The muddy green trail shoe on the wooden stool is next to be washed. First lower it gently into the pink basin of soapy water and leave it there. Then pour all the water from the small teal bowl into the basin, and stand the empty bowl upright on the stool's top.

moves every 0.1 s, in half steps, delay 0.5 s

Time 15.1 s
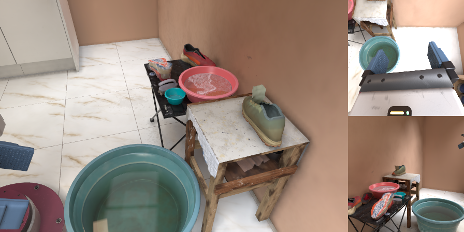C540 R451570299580554526539485409094e347411340

hold
R509504511499500501500
R524508527499502504500
R542512546496504507500
R555516561493504510500
R565520575492504515500
R571522580492506515500
R572522581492506515500
R572522581494504513500
R572522581492504512500
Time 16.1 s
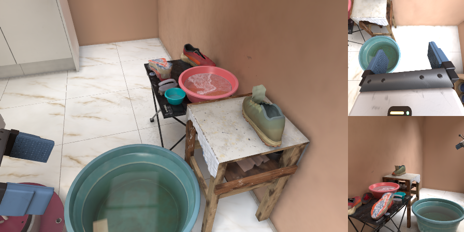C540 R458572306578558523538485409094e349411342

R573522580491506513500
R572522581492506515500
R572522581492504515500
R572520581494504513500
R571522580494506513500
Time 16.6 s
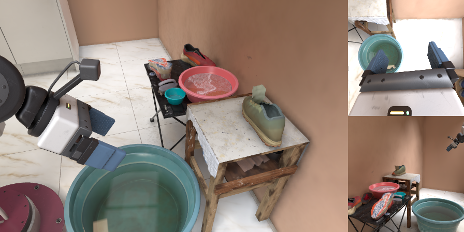C540 R478579329570569515536483408094e361414353

R571522580492506515500
R572522581492504515500
R574520583493504510500
R574520583495504506500
R575520581496502502500
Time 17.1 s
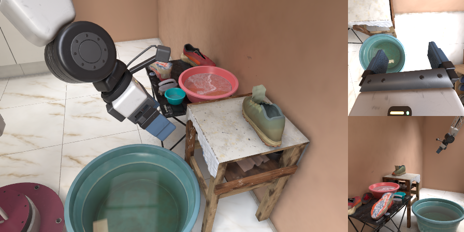C540 R495584349562578507534481408094e372418360

R575520581496502499500
R575518581497502494500
R574518583
R574520583500500494500
R575520581498500493500
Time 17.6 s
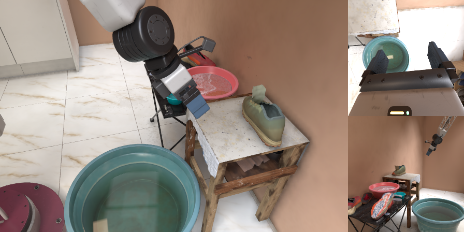C540 R516590373554584499532478408094e393425373

R575518581498502493500
R575518581498502493500
R576518583498500493500
R576520583498500493500
R575520581497502494500
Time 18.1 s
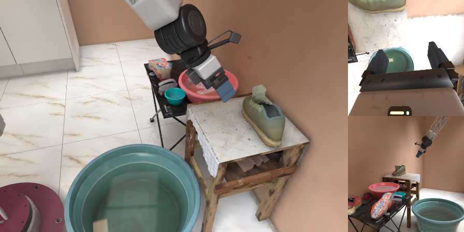C540 R534595393557582496530475408094e400437382

R574520583498502493500
R575518581498500493500
R572520579498500493500
R566516570498500493500e536558538
R554514557e528550531
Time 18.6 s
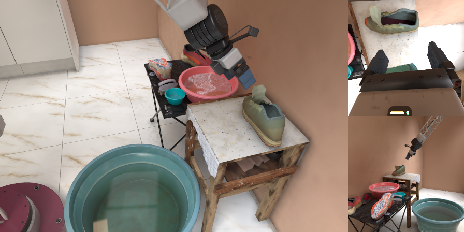C540 R554600415561579494527471408094e411452393

R534506536500500497500e518530519
R513504515
hold
hold
R500500500
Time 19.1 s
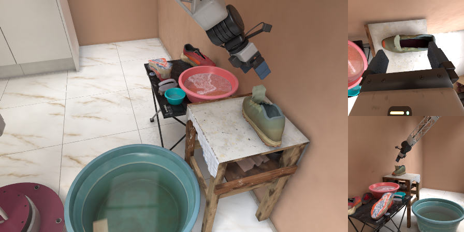C540 R572605435565575492525468408094e423467405

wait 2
R500504500500500500461
R503518500500502500500
R506536500
R508556500
R514566499499502499500
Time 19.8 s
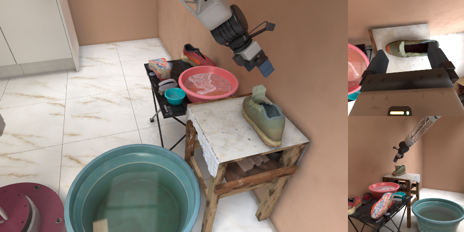C540 R575606438566575492524468408094e425471407

R515570498
R518562498
R517546496
R514532499
R514524499
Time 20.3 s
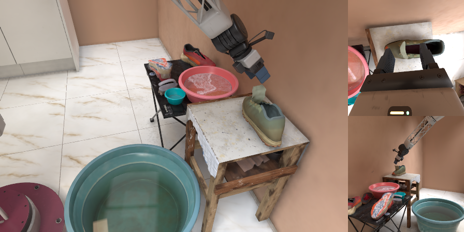C540 R577614438566575491523468408055e428476408

R511520499
R507512498
R503504500
hold
hold
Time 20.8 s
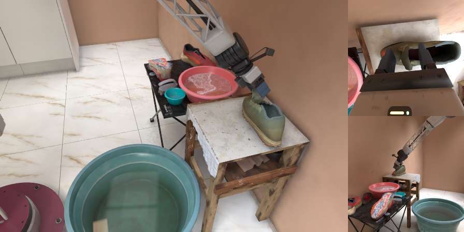C540 R581628438566574490523467408055e433488409

hold
R500500500500500500460
R500500500500500500460
R500500500500500500460
hold
R500500500500500500460
R500500500500500500470
hold
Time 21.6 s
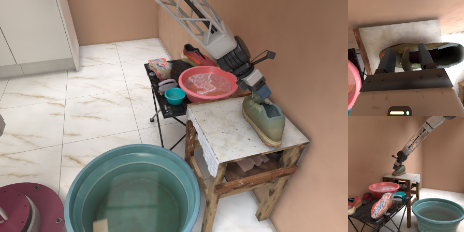C540 R582630437566574490523467408055e435491409

hold
R499496501
R496480510494500500500
R491460522489500498500
R486438539483498498500
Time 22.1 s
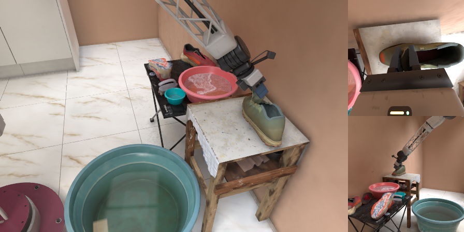C540 R582630437566574490523467408016e435491409

R479430553481496497500
R468444577489492498500
R455474594497490500500
R451490602503488503500
R450492603506486503500
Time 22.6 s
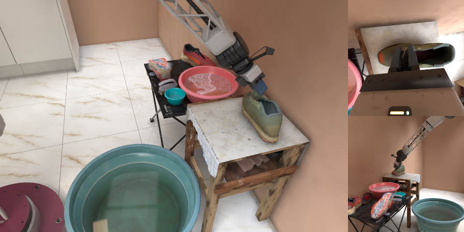C540 R581624440567573485522461411013e432487412

R450496603506484503500e469492537
R450496603504484501500
R450496603504486501500
R450494603506486503500
R450494603506486503500
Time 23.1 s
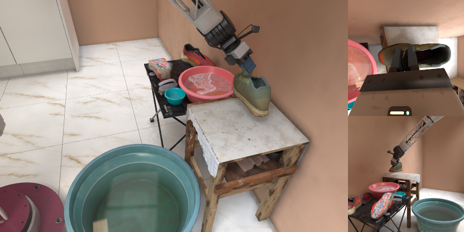C540 R572615460568572486528457414012e426481421

R449496605506486503500
R450498603503486503500
R453502600504486501500
R455516597504488501500
R460534586
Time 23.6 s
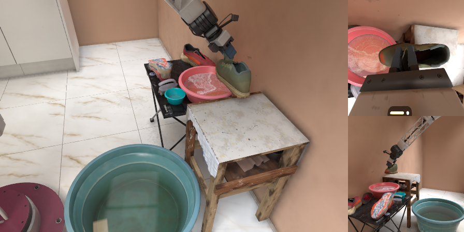C540 R559614487568574500541463417012e418478431

R468536568500496500500
R477528549
R490512526
hold
R500498500
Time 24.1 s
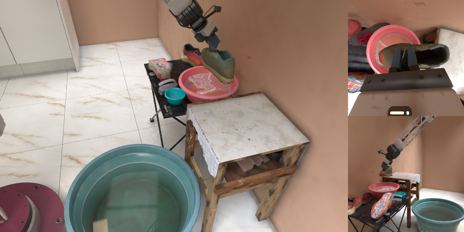C540 R546615514565575512551468420012e413478442

hold
R500498500
hold
hold
hold
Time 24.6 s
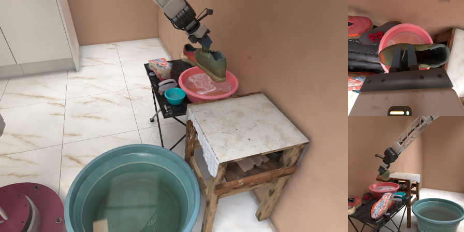C540 R541622525565575513553468421012e412483448

R497512500500500500500
R496528502503500500500
R494540500506500500500
R494542500506500500500
R497544500503502500500
R497544500503502500500e500544500
R497542500e500542500
R499538499e501536501
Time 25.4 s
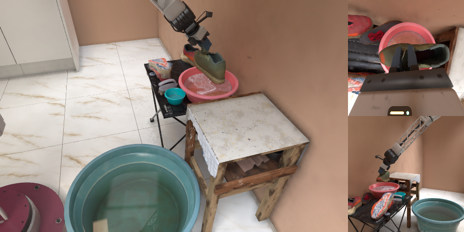C540 R540627525565575515553471420012e412487448

R500534500e503530503
R500528500e503526503
R500522500
R500516500
R500508500
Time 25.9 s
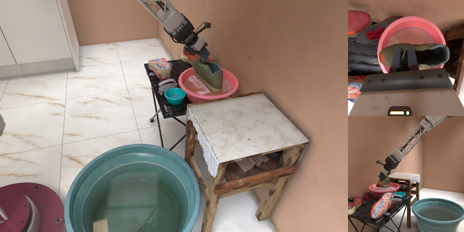C540 R540637525565574517552473419012e412495448

hold
hold
hold
R500500500500500500530
hold
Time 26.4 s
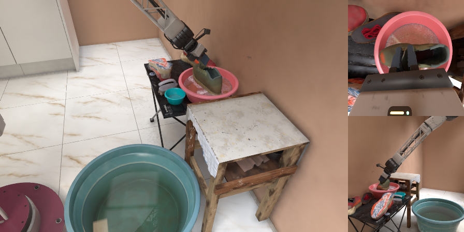C540 R540644525565574517552473419012e413502449

hold
hold
hold
hold
R497498500
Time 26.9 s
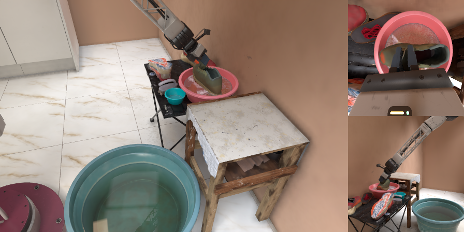C540 R540644525565574517552473419012e413502449

R489484498
R477468493
R460452485501500501500
R446452476506502505500
R441480460515508511500
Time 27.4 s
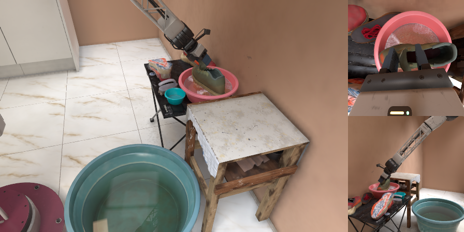C540 R540644525565574517552473419042e413502449

R438522444522514514500
R437548435526518516500
R440548435528518517500
R441550434528516517500
R440548435528516517500
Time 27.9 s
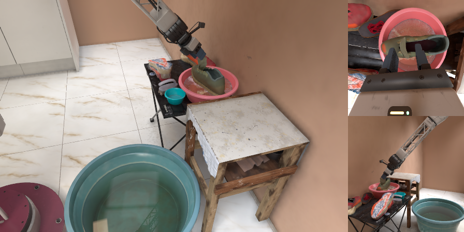C540 R529634520563575519551479417042e405490443

R439548437528516517500
R442546436526518518500
R443546438526516518500
R446544440526516516500
R454538450520512513500e480514466
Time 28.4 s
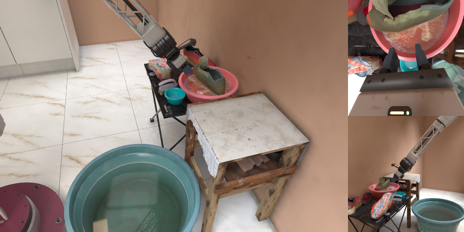C540 R514646505556578528540504408042e397493432

R464528462516510509500e495500482
R482514478509506505500e502496491
hold
hold
hold
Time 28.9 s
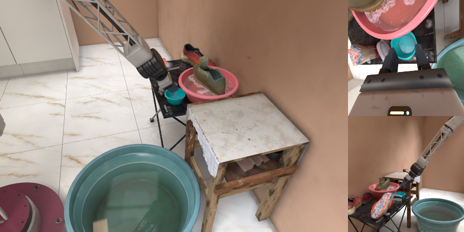C540 R499657488549578539523532408042e388499419

R499500501
hold
R500500500
hold
R501502501500500500496
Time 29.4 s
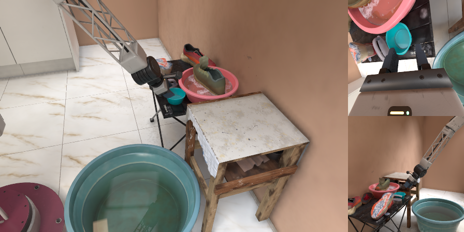C540 R496660484547578542519537409042e387499416

R509514505
R517528508e531518517
R525542512e546522523
R528548514
R529550516
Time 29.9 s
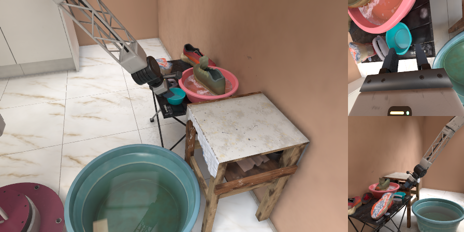C540 R496660485547578542519537409042e387499416

R528544517
R521536516
R515526513
R512520511
R510516509
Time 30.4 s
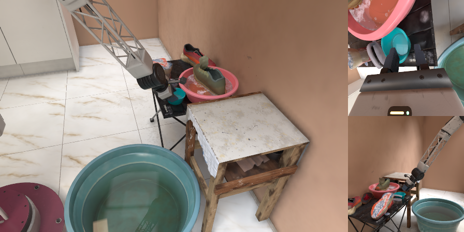C540 R501669487547578542519537409038e395504421

R506512505
hold
hold
hold
hold
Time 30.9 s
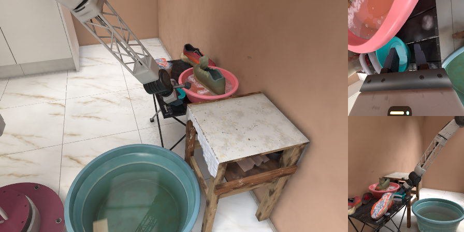C540 R506678491547578542519537409038e400513424

R500500500501500501471
hold
hold
hold
hold
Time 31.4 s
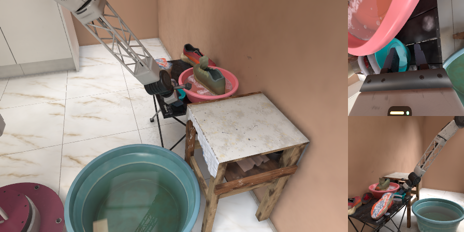C540 R507678492547578542519537409038e401515425

hold
hold
hold
R499492499
R493480493
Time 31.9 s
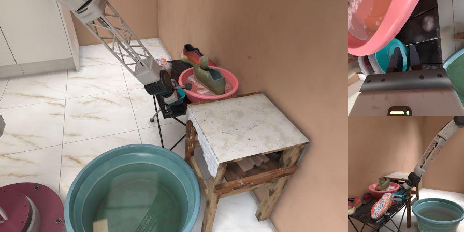C540 R507678492547578542519538409015e402514425

R481472485
R466472475
R457466470
R455456470e465444479
R466440478500502500500e475432486
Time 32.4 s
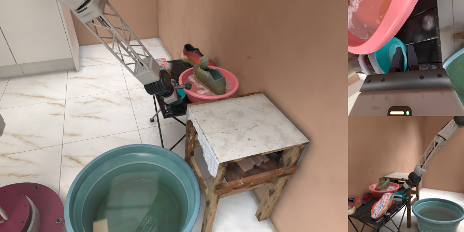C540 R506677491547578542519538409013e401514425

R484428488
R498422496
R507420501497500500500
R527434503494500500500
R557460503490500499500
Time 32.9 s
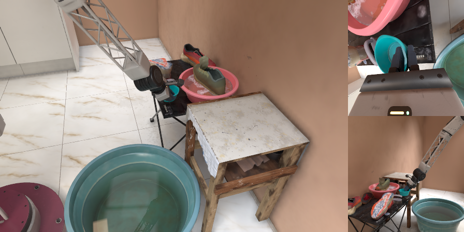C540 R497668485547578542518538409013e393504419

R577484502487502499500
R584492503486502498500
R579494502487502499500
R571494502487500499500
R560494503490500499500
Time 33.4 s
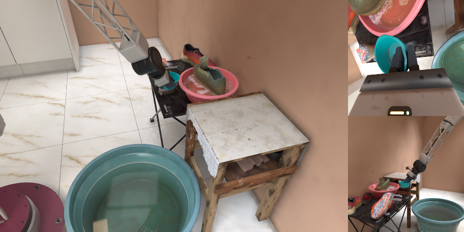C540 R500649484548579539518535408013e392486418

R547496502493500499500
R531498501496500499500
hold
hold
hold
